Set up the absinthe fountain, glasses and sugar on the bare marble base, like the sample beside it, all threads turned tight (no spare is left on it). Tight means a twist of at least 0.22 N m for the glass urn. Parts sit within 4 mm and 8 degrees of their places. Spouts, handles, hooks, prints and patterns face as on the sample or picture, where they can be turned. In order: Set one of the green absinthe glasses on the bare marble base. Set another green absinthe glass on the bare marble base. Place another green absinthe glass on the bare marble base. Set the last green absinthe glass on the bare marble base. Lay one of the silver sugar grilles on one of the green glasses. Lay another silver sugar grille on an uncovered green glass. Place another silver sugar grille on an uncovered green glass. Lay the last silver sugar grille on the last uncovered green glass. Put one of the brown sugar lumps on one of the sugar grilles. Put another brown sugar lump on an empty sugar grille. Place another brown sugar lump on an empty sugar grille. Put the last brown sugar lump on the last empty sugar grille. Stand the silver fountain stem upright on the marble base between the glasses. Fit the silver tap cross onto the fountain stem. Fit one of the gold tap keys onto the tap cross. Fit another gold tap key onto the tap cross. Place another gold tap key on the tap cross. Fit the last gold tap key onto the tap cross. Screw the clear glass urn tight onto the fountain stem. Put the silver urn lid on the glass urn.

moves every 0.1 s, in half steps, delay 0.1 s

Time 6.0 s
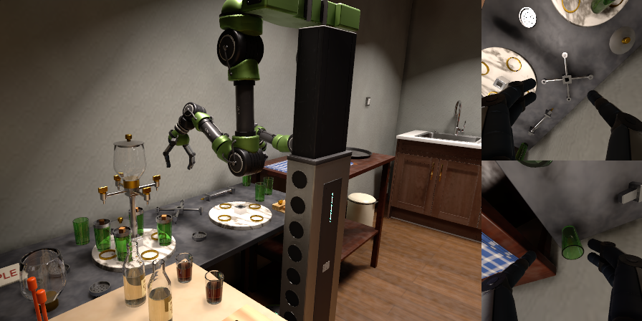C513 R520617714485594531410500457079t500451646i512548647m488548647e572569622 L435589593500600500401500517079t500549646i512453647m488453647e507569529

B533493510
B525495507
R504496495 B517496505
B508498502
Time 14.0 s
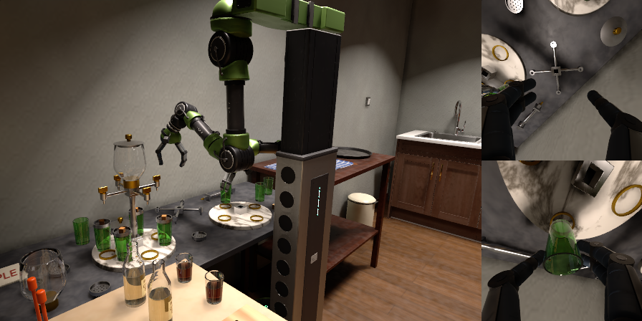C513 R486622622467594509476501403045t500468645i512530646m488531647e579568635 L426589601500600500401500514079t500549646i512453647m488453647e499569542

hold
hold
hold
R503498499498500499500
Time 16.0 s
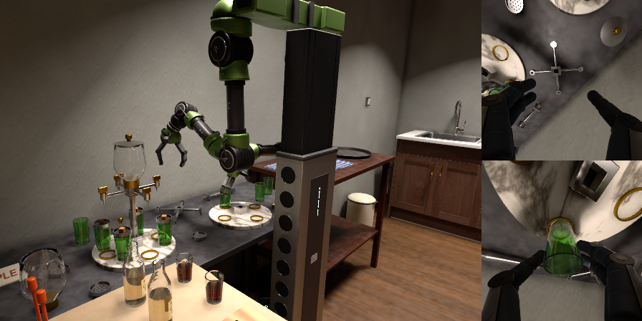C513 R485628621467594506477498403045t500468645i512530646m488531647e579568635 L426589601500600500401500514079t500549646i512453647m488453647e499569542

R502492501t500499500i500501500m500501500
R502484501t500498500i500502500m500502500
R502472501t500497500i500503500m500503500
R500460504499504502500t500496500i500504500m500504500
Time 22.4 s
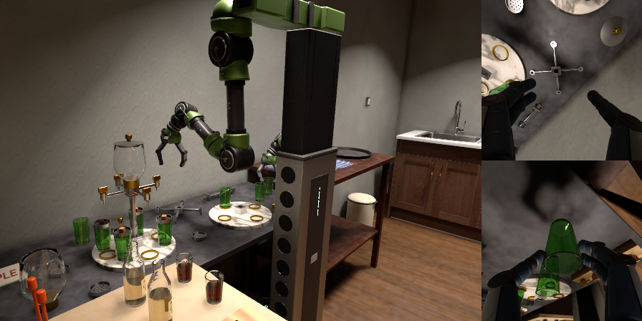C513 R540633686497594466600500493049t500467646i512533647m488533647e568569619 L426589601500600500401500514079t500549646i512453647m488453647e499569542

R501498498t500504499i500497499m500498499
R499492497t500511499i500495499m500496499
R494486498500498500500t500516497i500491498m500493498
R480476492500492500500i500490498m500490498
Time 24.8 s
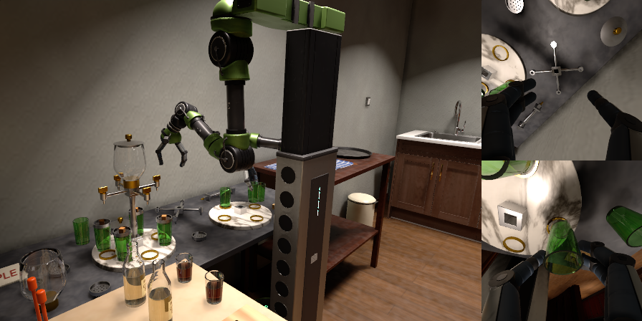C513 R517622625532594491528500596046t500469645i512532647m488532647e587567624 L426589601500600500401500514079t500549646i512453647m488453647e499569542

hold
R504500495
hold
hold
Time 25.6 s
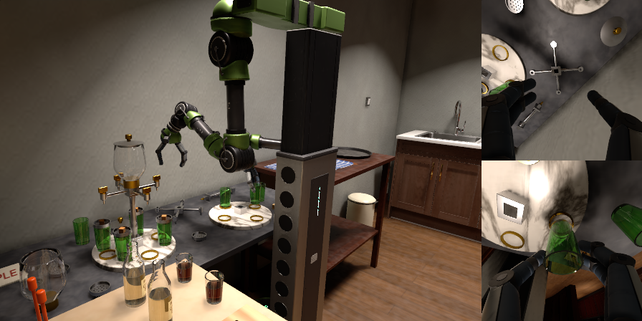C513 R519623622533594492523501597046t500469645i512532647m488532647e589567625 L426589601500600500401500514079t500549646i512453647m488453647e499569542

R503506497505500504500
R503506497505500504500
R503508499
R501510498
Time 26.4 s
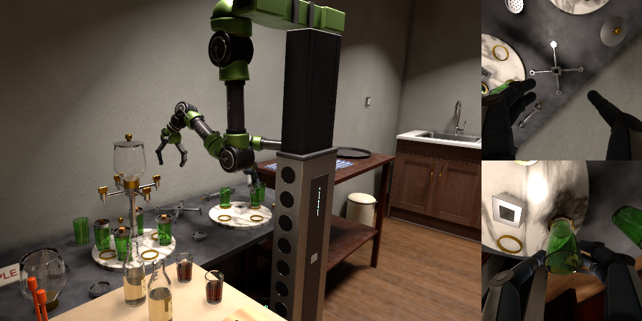C513 R519626622530595494523499597046t500469645i512532647m488532647e591566625 L426589601500600500401500514079t500549646i512453647m488453647e499569542

R501512498
R500510500
hold
R502502501
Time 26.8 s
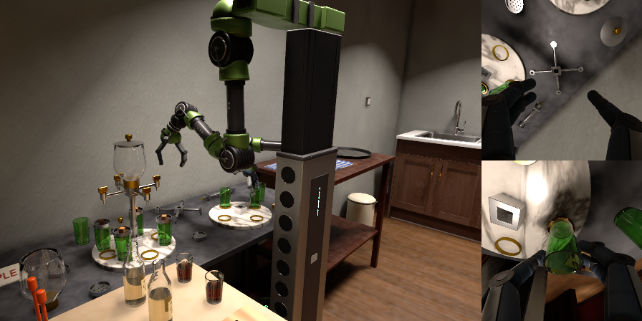C513 R519628622530595494523499597046t500469645i512532647m488532647e591566625 L426589601500600500401500514079t500549646i512453647m488453647e499569542

R503500499
hold
hold
Rt500507499i500494499m500494499
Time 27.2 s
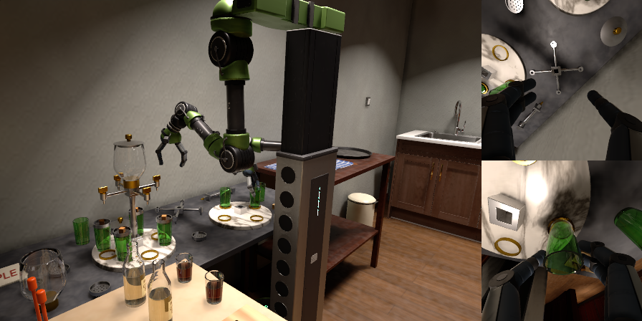C513 R519628622530595494523499597046t500469645i512532647m488532647e591566625 L426589601500600500401500514079t500549646i512453647m488453647e499569542

R503498499t500499500i500499500m500499500
R503492499t500498500i500501500m500502500
R503484499t500498500i500503500m500503500
R502470501500502500500t500497500i500504500m500504500
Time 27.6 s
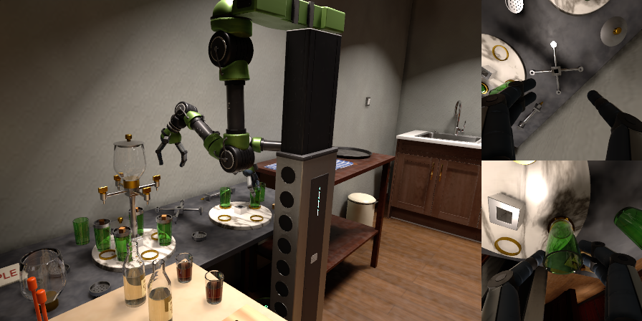C513 R519628622530595494523499597049t500467645i512533647m488533647e591566625 L426589601500600500401500514079t500549646i512453647m488453647e499569542

R501456507500504500500t500492500i500508500m500507500
R506446526498514499500t500485500i500513500m500513500
R512444550498528499500
R520454582499544497500
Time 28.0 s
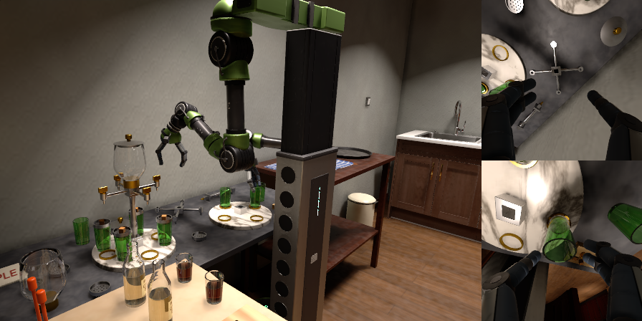C513 R520622623530595493525499597065t500459646i512541647m488540647e591566624 L426589601500600500401500514079t500549646i512453647m488453647e499569542

R526470608499560497500
R531492628497570497500
R533510635497574497500
R532526626499566497500
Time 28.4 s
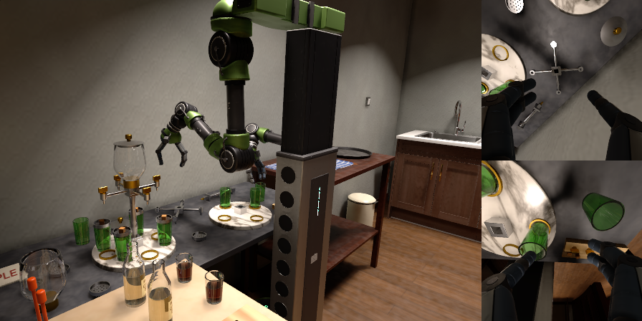C513 R523617641527595481556500583079t500451645i512548647m488547647e589566616 L426589601500600500401500514079t500549646i512453647m488453647e499569542

R527536607499556497500
R521536576501540498500
R514530549501526498500
R509518525503514499500
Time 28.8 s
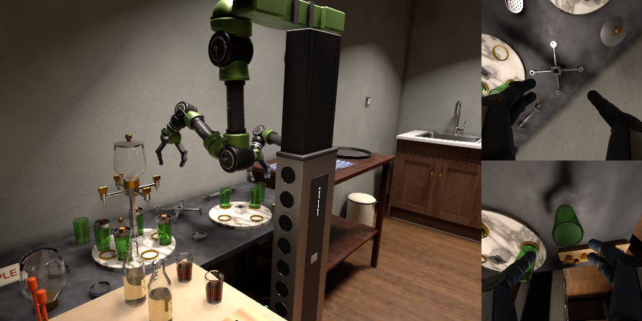C513 R527621656521594473577501564079t500451645i512548647m488547647e580567613 L426589601500600500401500514079t500549646i512453647m488453647e499569542

R504510510
hold
hold
R501500498500500500500
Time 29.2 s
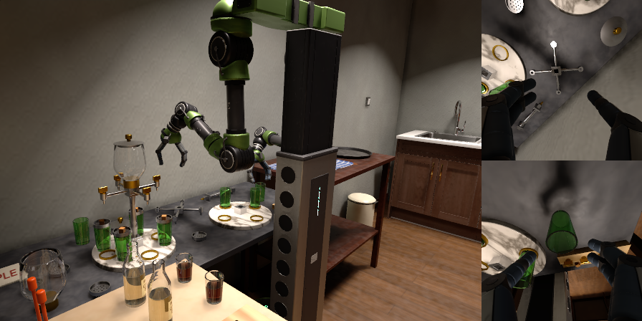C513 R528623659520594472581500559079t500451645i512548647m488547647e578567613 L426589601500600500401500514079t500549646i512453647m488453647e499569542

hold
R503504499t500505500i500496500m500496500
R502516501
R500530500t500505500m500496500
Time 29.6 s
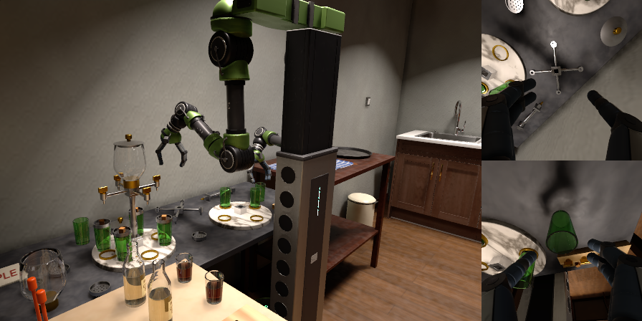C513 R528624659520594472581500559078t500452645i512547647m488547647e578567613 L426589601500600500401500514079t500549646i512453647m488453647e499569542

R499542502t500505500i500496500m500496500
R500544500t500505500i500496500m500496500
R500540500t500505500i500496500m500495500
R500528500t500505500i500495500m500495500
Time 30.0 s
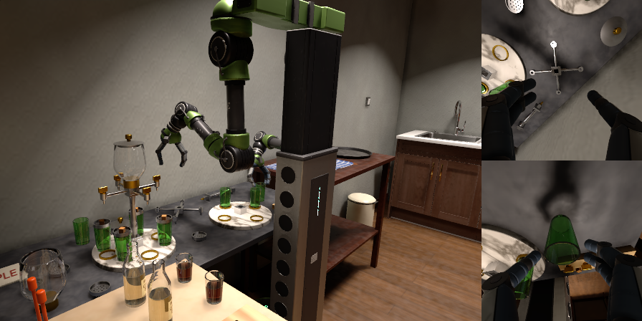C513 R527630659520594472581500559065t500460646i512542647m488541647e578567614 L426589601500600500401500514079t500549646i512453647m488453647e499569542

R500516500t500505500i500495500m500495500
Rt500505500i500495500m500495500
Rt500505500i500495500m500495500
Rt500505500i500495500m500494500
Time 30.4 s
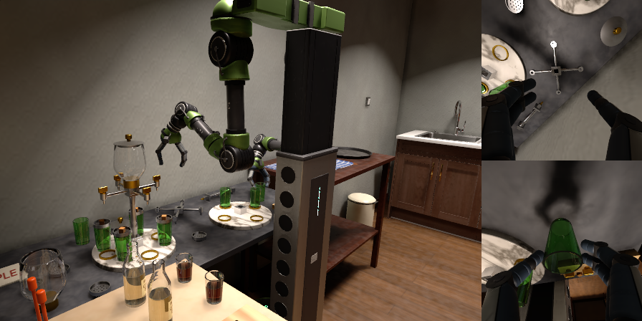C513 R527633659520594472581500559054t500465646i512537647m488535647e578567614 L426589601500600500401500514079t500549646i512453647m488453647e499569542

Rt500505500i500494500m500494500
Rt500499500i500494500m500499500
Rt500501499i500499499m500498499
R501496498t500507499i500496499m500495499
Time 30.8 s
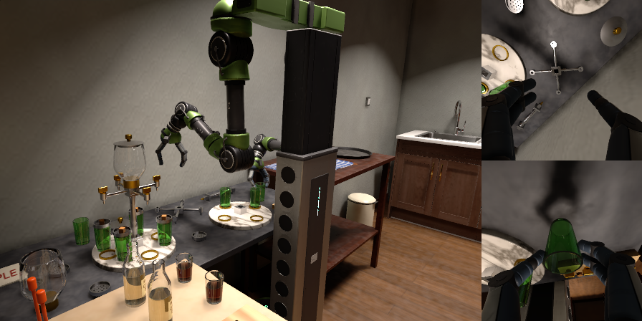C513 R527633659520594472581500559048t500467646i512532647m488533647e578567614 L426589601500600500401500514079t500549646i512453647m488453647e499569542

R501490498t500513497i500493498m500491498
R495474496500498500500t500515497i500490498m500489498
R486452492500496500500
R468432484500490500500t500513497i500489498m500488498
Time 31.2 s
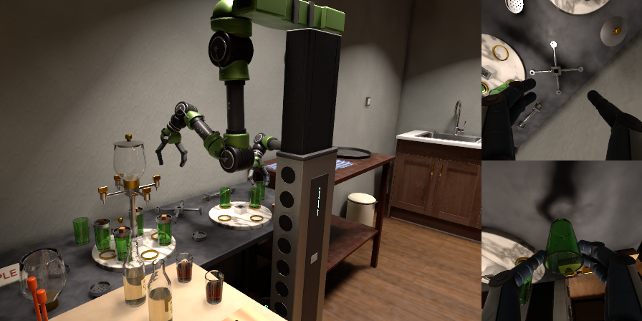C513 R527631659520594472581500559046t500469645i512532647m488532647e578567614 L426589601500600500401500514079t500549646i512453647m488453647e499569542

R447416476502484501500
R427410463500476500500
R409412449500470500500
R399420434500464500500
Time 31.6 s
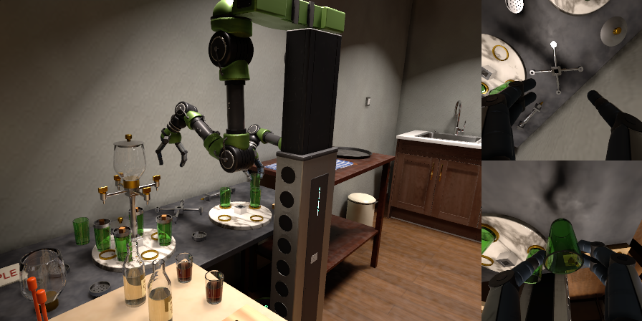C513 R520620656522594475576500565046t500469645i512532647m488532647e578568617 L426589601500600500401500514079t500549646i512453647m488453647e499569542

R396430422500462500500
R402438407500458500500
R412446394497454501500
R431454380497450501500
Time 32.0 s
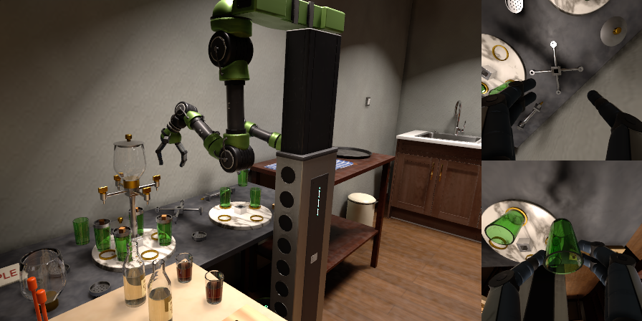C513 R502607644528594481559498581046t500469645i512532647m488532647e573569627 L426589601500600500401500514079t500549646i512453647m488453647e499569542

R455462369497448501500
R484472361497448501500
R513482358497448501500
R538496362497452501500
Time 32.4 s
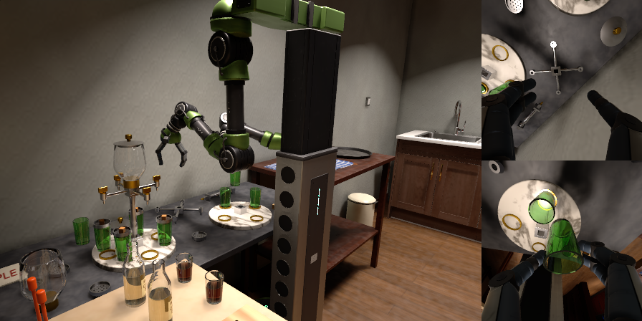C513 R495602623532594490534499594046t500469645i512532647m488532647e566569630 L426589601500600500401500514079t500549646i512453647m488453647e499569542

R561508367498454499500
R577522378498458499500
R588536387498460499500
R588552402497466501500
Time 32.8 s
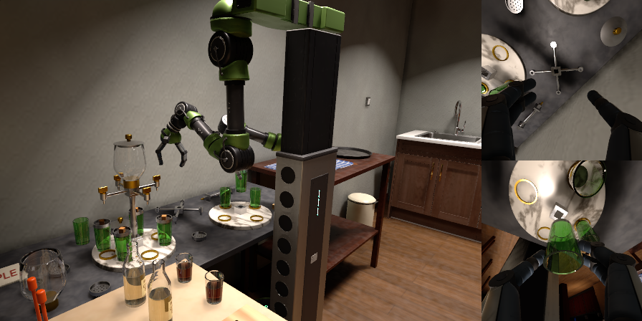C513 R504603603534594498509499600046t500469645i512532647m488532647e569569630 L426589601500600500401500514079t500549646i512453647m488453647e499569542

R586568417498470499500
R574578436498478499500
R559582453498484499500
R538574470498490499500
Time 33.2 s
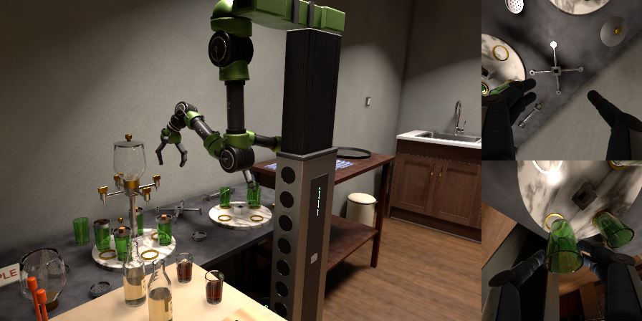C513 R516613590534594503492499600046t500469645i512532647m488532647e576569633 L426589601500600500401500514079t500549646i512453647m488453647e499569542

R524556484498494499500
R512536492
R506518496
R503508497
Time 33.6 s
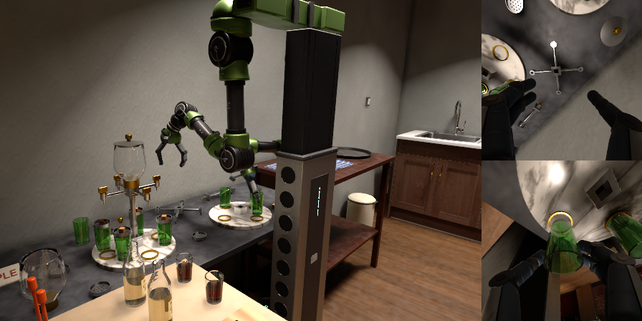C513 R520622587534594504489500599046t500469645i512532647m488532647e579568634 L426589601500600500401500514079t500549646i512453647m488453647e499569542

hold
hold
hold
hold
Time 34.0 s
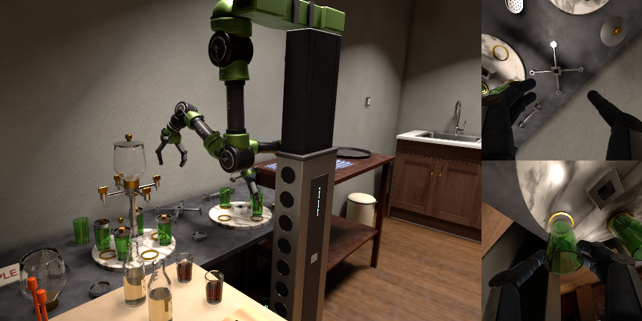C513 R520623586534594504489500599046t500469645i512532647m488532647e579568634 L426589601500600500401500514079t500549646i512453647m488453647e499569542

R500504500
R500508500
R500512500
R500512500
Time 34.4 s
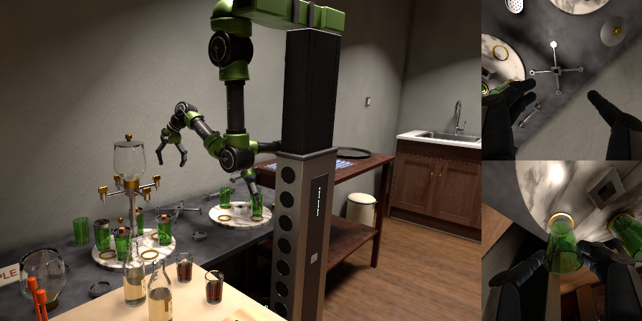C513 R520624587534594504489500599046t500469645i512532647m488532647e579568634 L426589601500600500401500514079t500549646i512453647m488453647e499569542

R501512498
R501512498
R501510498
R502510501
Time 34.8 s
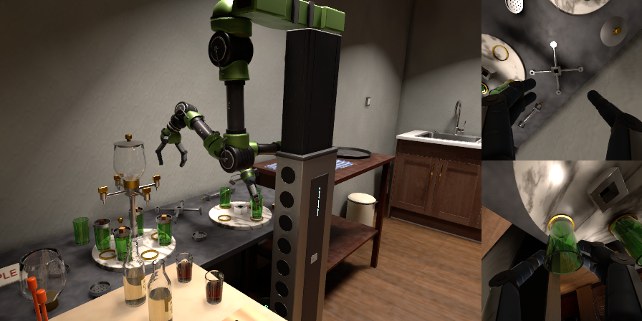C513 R520626586534594504489500599046t500469645i512532647m488532647e579568634 L426589601500600500401500514079t500549646i512453647m488453647e499569542

R502510501
R502512501
hold
hold
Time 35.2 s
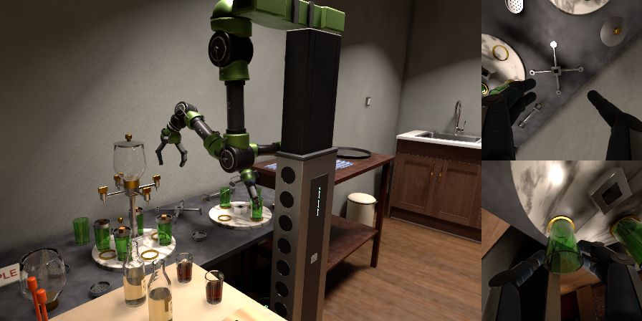C513 R520628587534594504489500599046t500469645i512532647m488532647e579568634 L426589601500600500401500514079t500549646i512453647m488453647e499569542

R501500498
hold
hold
Rt500507499i500495499m500494499 L495502491
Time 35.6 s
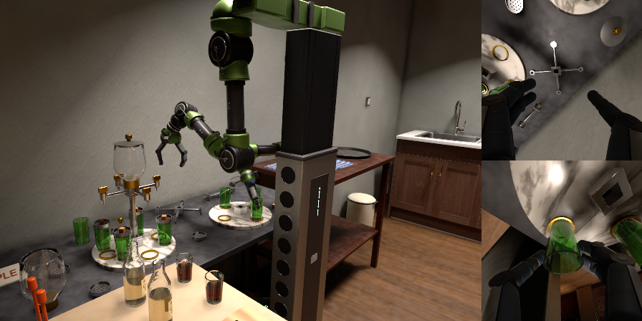C513 R520628587534594504489500599046t500469645i512532647m488532647e578568634 L426589601500600500401500514079t500549646i512453647m488453647e499569542

R503496499t500501500i500499500m500499500 L484506482496498500500
R503492499t500498500i500502500m500502500 L464514466491496501500
R502484501t500497500i500503500m500503500 L443520448488494502500
R499470502t500497500i500504500m500504500 L422528431484492502500
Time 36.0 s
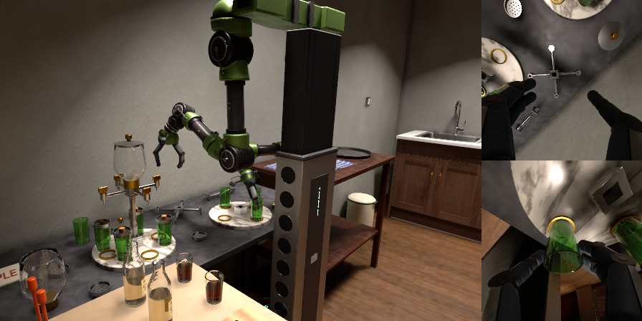C513 R520627586534594504489500599049t500467645i512534647m488534647e579568634 L423591598500600497401501513079t500549646i512453647m488453647e498569543

R496456509499500502500t500495500i500504500m500504500 L408536419481492503500
R486446524500504506500i500502500 L400540411479490504500
R475442544498508510500m500501500 L398540408479490504500
R461448573499512517500 L398542406477490503500
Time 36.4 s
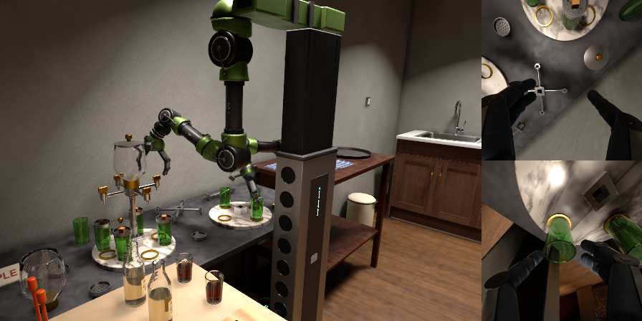C513 R519622588533594503489500599057t500463645i512537647m488537647e579568634 L410595587500599489400501509079t500549646i512453647m488453647e496569547

R449456596499516523500 L398542406477490503500
R444466615501520529500 L398542406478490502500
R441472627501522533500 L398542406478490502500
R445478633503522534500 L396544407478490502500
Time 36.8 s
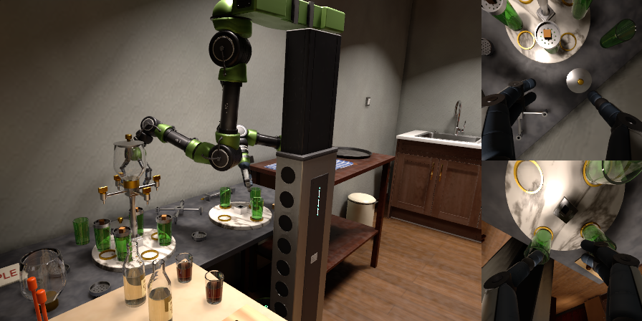C513 R510614604520598499499501600058t500462645i512537647m488537647e583568632 L391603570500597476400501502079t500549646i512453647m488453647e488569551

R450480637503522534500 L396544407478490502500
R459482641505522535500 L396546407478490502500
R469484643507524535500 L398546408478490502500
R483486646509524536500 L399548408478492502500
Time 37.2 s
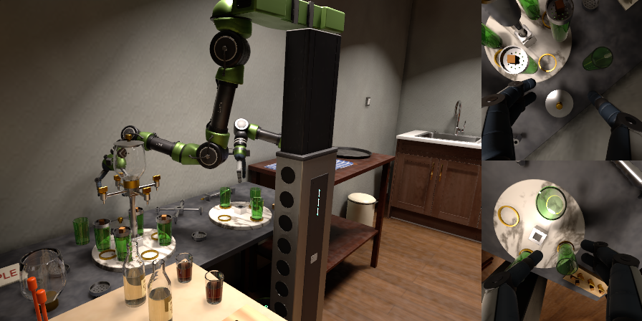C513 R502611623504600498510501600058t500462645i512537647m488537647e586567627 L377610557502594466400501497079t500549646i512453647m488453647e476568554

R495488647509524536500 L402550412478492502500
R508488648511524535500 L412550420480492500500
R519490647511524535500 L426546433482494501500
R530492647512524533500 L446536452488496502500
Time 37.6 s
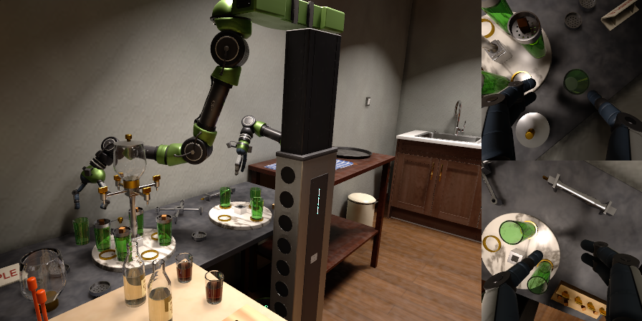C513 R499609649482598503524501597058t500462645i512537647m488537647e586567619 L359619541505589454400501491079t500549646i512453647m488453647e461564554

R540496644513524531500 L465526470493498501500
R547498643513524531500 L483514484
R551502638514524530500 L494506493497500501500
R552506625515522528500
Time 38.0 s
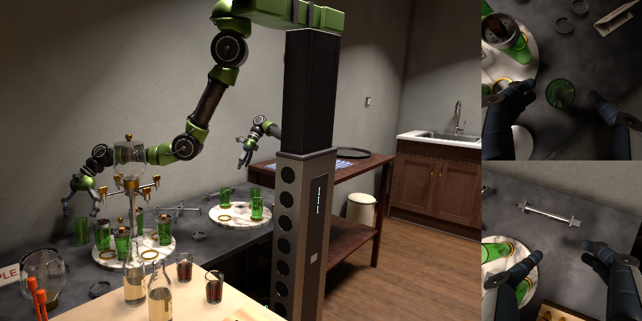C513 R505608672466593512537501593058t500462645i512537647m488537647e581567612 L353623535505587451401500490079t500549646i512453647m488453647e453561554

R548510609514518523500 L502498501
R536512580510514517500
R526510552
R515506528505506504500
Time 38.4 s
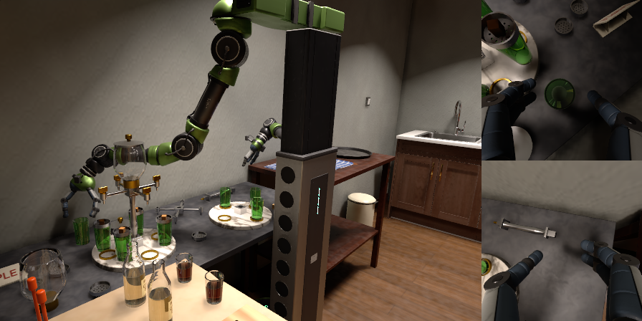C513 R511609687457588521545501589058t500462645i512537647m488537647e574567612 L353623535505587450401500490079t500549646i512453647m488453647e452560554

hold
R505502504502502501500
hold
hold
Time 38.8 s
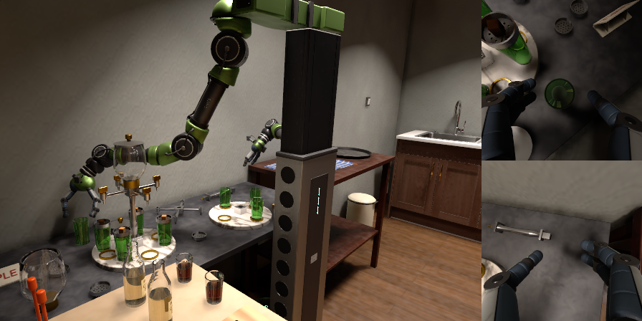C513 R512610691456587523547500588058t500462645i512537647m488537647e573567612 L353623535505587450401500490079t500549646i512453647m488453647e452560554

hold
hold
hold
hold
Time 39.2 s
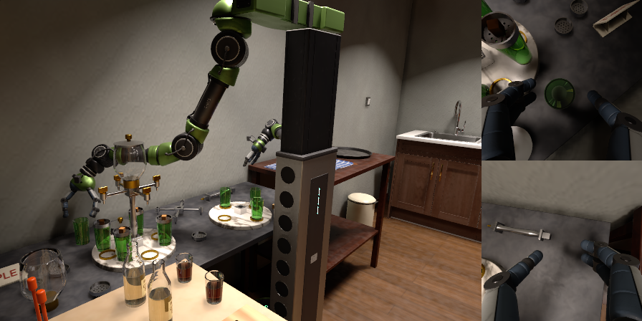C513 R512610691456587524547500588058t500462645i512537647m488537647e573567612 L353623535505587450401500490079t500549646i512453647m488453647e452560554

R502500501 L502496501
hold
hold
hold
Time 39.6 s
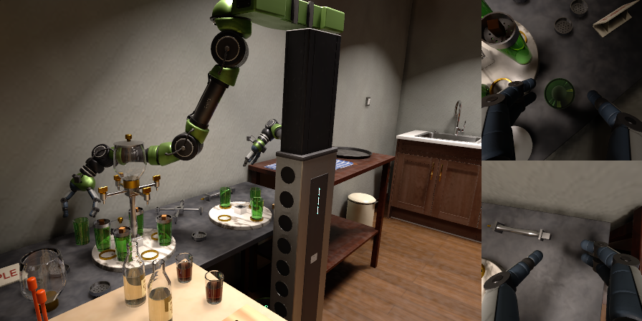C513 R512610691456587524547500588058t500462645i512537647m488537647e573567612 L353623536505587450401500490079t500549646i512453647m488453647e452560554

L504510500t500497500i500503500m500503500
L504524500t500496500i500504500m500504500
L504538500t500496500
L504546500t500496500i500504500m500504500
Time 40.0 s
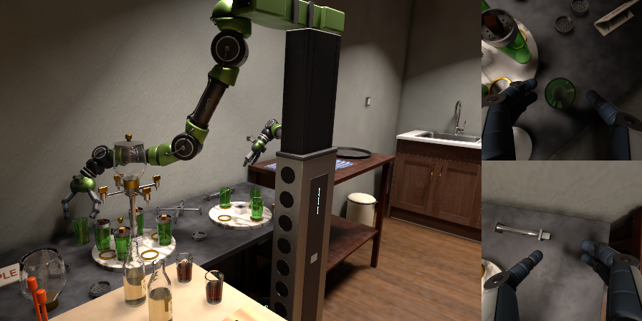C513 R512610691456587524547500588058t500462645i512537647m488537647e573567612 L353625536505587450401500490073t500546646i512456647m488456647e452560554

L504544500t500496500i500504500m500504500
L504538500t500496500i500505500m500505500
Lt500495500i500505500m500505500
L502510501t500495500i500505500m500505500
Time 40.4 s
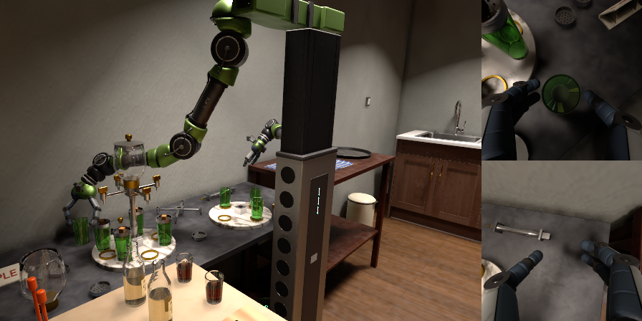C513 R512610691456587524547500588058t500462645i512537647m488537647e573567612 L353633536505586450401500490064t500542646i512460647m488460647e450560555

Lt500495500i500505500m500505500
Lt500495500i500505500m500505500
Lt500495500i500506500m500506500
Lt500495500i500506500m500506500
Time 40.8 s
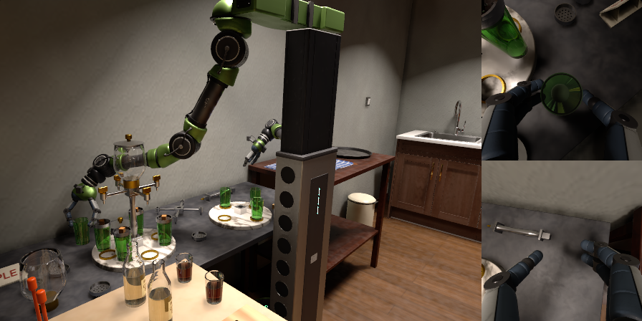C513 R512610691456587524547500588058t500462645i512537647m488537647e573567612 L353633536505587450401500490054t500536646i512465647m488465647e450559555

Lt500494500i500502500m500506500
Lt500499499m500501499
L503490499t500494499i500505499m500504499
L503480499t500489497i500510498m500508498
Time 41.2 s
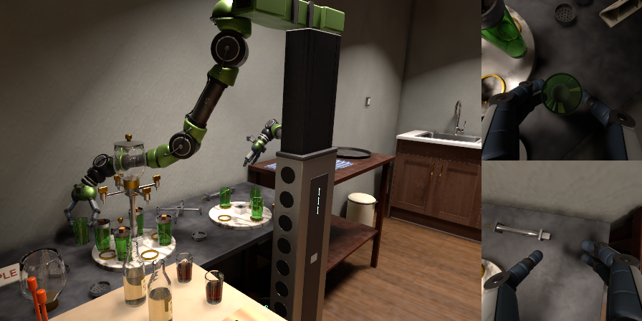C513 R512610691456587524547500588058t500462645i512537647m488537647e573567612 L353633536505587450401500490049t500534646i512467647m488468647e450559555

L503460499t500486496i500512497m500511497
L504440502
L507418505503498503500t500487497i500512497m500512498
L514406512507494505500m500511498
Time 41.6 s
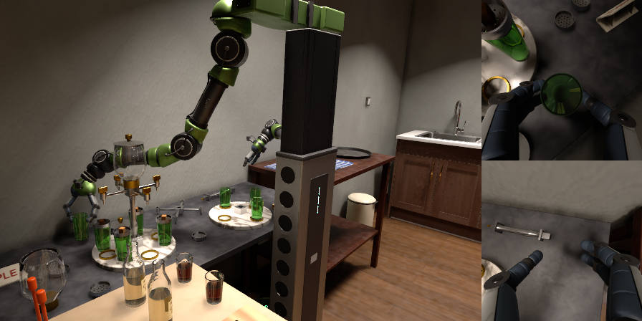C513 R512610691456587524547500588058t500462645i512537647m488537647e573567612 L353627536505587450401500490046t500532645i512469647m488469646e451560554

L526406526514488512500
L541414543522484520500
L556424558530478527500
L570430570538472533500
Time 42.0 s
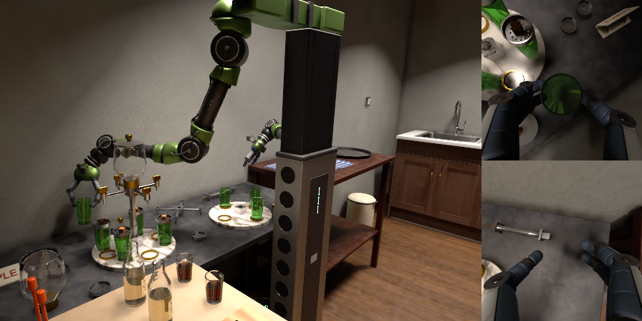C513 R512610691456587524547500588058t500462645i512537647m488537647e573567612 L357613540501591458402493483046t500532645i512469647m488470647e458563554

L585434576545468534500
L595434578549466533500
L605434576551466530500
L613436573552466526500
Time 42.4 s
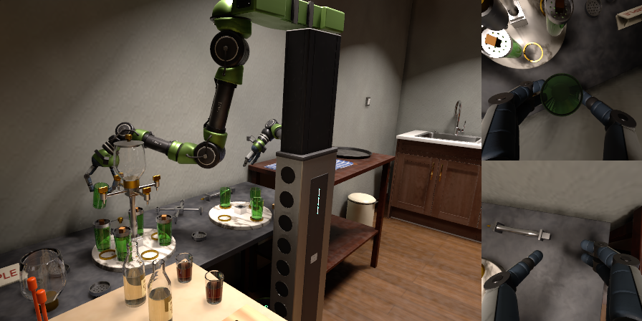C513 R512610691456587524547500588058t500462645i512537647m488537647e573567612 L370603553489597480409482464046t500532645i512469647m488470647e473567553

L621444569554464520500
L627452564553464513500
L634466558552462504500
L636480552551460497500
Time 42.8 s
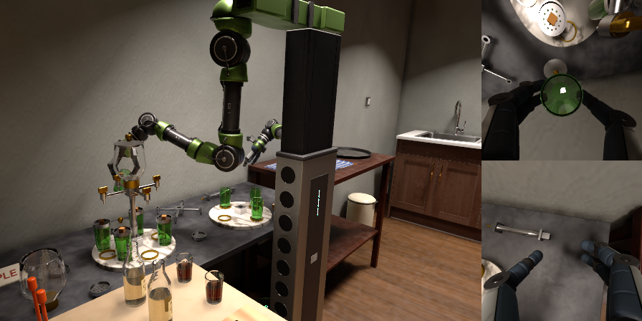C513 R512610691456587524547500588058t500462645i512537647m488537647e573567612 L388595565479598505420486442046t500532645i512469647m488470647e491569549

L637496550550458488500
L632508553551456482500
L621522557548450472500
L608536562547446465500
